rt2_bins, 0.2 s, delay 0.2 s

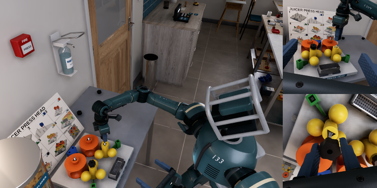R 513 -335 186, -2 -2 -100, -4 100 -2, 35. L 400 -3 301, 48 -87 -7, -87 -48 -7, 110. Base. Camera 630 425 1078, -30 -72 -62, -93 36 4

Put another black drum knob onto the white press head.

0 128 128 118 128 128 148 255 128 128 128 128 128 128 0 128 128 128
